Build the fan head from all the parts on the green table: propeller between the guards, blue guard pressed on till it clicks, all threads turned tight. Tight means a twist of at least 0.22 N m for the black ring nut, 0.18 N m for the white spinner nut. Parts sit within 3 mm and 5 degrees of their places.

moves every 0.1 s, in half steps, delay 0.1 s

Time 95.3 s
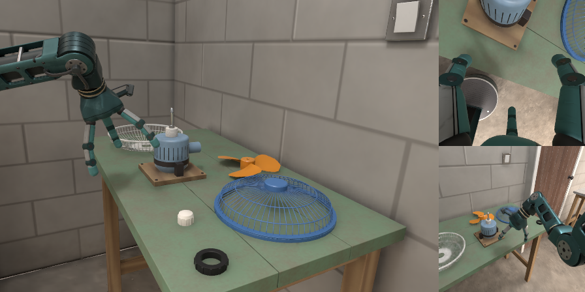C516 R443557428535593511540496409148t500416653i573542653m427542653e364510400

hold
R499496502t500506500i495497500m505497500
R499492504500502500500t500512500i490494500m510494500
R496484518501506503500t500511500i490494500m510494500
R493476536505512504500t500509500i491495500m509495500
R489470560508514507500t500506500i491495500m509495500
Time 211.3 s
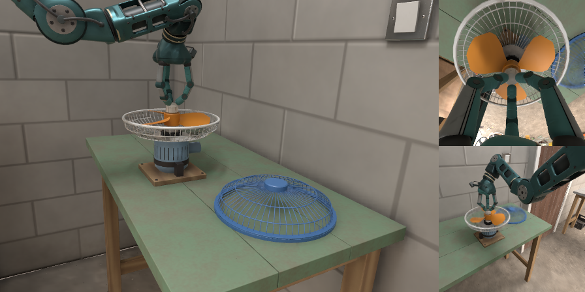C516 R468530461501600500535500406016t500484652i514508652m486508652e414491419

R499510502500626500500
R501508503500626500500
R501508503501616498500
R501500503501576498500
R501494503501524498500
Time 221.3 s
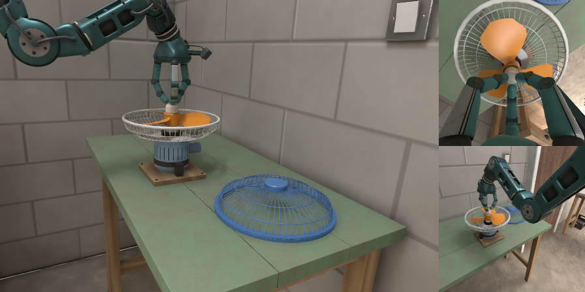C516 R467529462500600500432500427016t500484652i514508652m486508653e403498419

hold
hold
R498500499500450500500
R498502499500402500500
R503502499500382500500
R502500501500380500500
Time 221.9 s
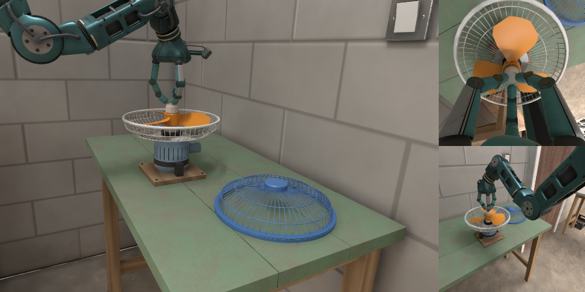C516 R467529461500600499480499402016t500484652i514508652m486508653e408495418

R502500501500378500500
R502500501502386501500
R501506503502426501500
R500512500500478500500
R500512500500542500500
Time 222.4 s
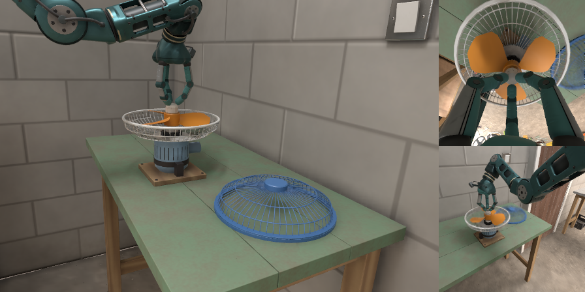C516 R467530462501600500554500416016t500484652i514508652m486508653e418487420

R501510498500594500500
R498510499499620502500
R499508502500626500500
R499508502500626500500
R499506502501616498500
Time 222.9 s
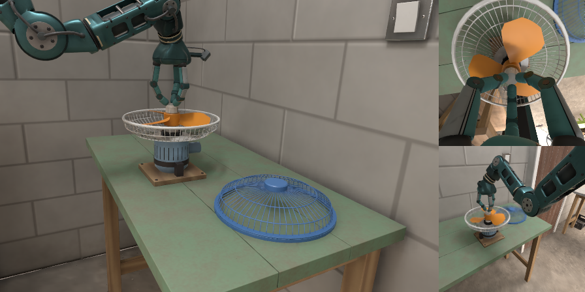C516 R467530461500600499471499404016t500484652i514508652m486508652e408495418

R499500502501576498500
R501494503501524498500
R502494501501460498500
R503494499500408500500
R501498498500386500500
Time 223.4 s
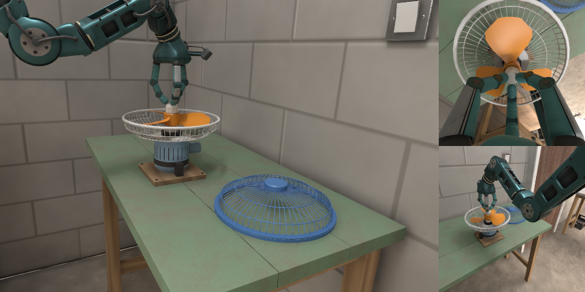C516 R467529462500600499460499408016t500484652i514508652m486508653e406497418

R502498501502380501500
R502500501502380501500
R504500501502386501500
R501506503502426501500
R500512500500476500500
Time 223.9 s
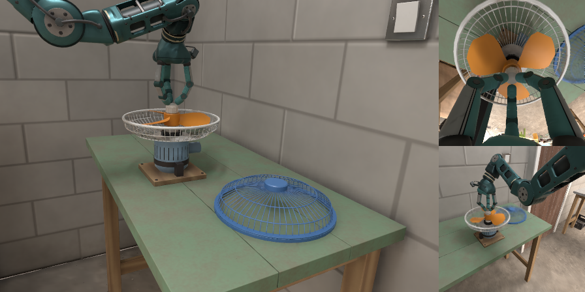C516 R467530462500600500550500413016t500484652i514508652m486508653e416488420

R499512497500542500500
R501510498500594500500
R500510500500620500500
R497510501500626500500
R499508502500628500500
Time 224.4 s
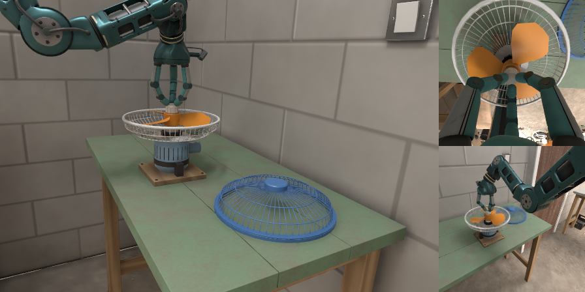C516 R467530461500600500482500402016t500484652i514508652m487508652e408495418

R499506502500618500500
R501500503501576498500
R501494503501522498500
R502494501501460498500
R501494498501410498500
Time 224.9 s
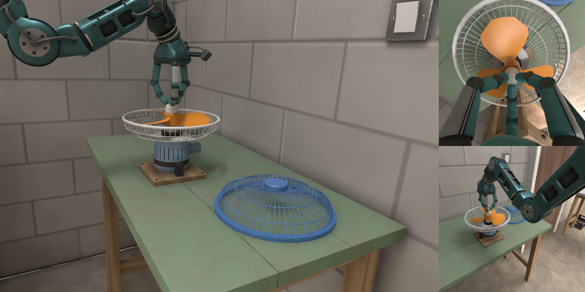C516 R467530462500600500443499418016t500484652i514508652m486508653e404498418

R501498498500384500500
R502498501500380500500
R504498501502380501500
R502500501502388501500
R501508503502426501500
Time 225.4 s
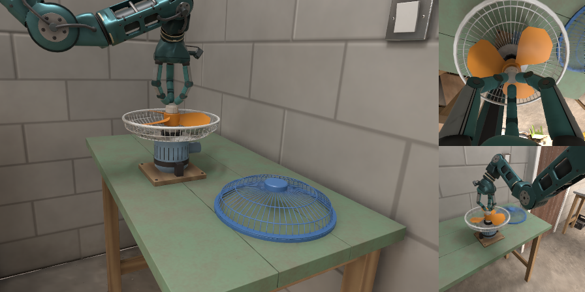C516 R467529461500600500543500410016t500484652i514508652m486508653e416488420

R499514502500476500500
R500510500500542500500
R499510497500594500500
R498510499500620500500
R499510502500626500500
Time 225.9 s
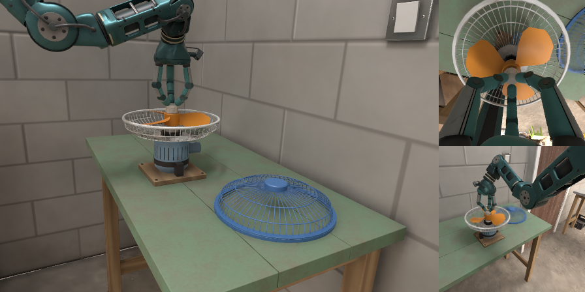C516 R467530461500600500504500400016t500484652i514508652m486508652e411493418

R499508502500626500500
R499508502501616498500
R499500502501576498500
R499494502501532498500
R502494501
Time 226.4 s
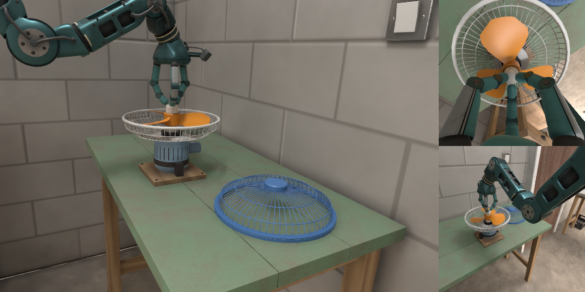C516 R467530462500600500433500426016t500484652i514508652m486508653e403498418

hold
hold
hold
R500498500500452500500t500497500i502501500m498501500
R502498501499402502500t500491500i507504500m493504500
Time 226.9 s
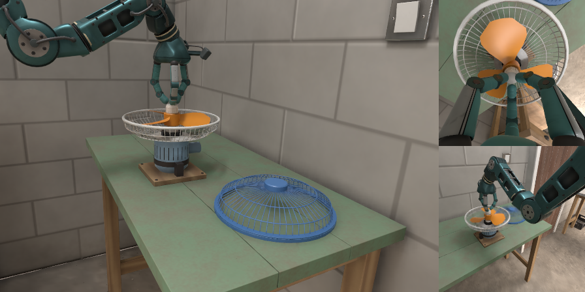C516 R467529462500600500434500425016t500484652i514508652m486508653e403498419

R504498499502380501500t500486500i512507500m488507500
R504500499502378501500t500489500
R503508499502376501500
R500516500502386501500
R499520502502428501500
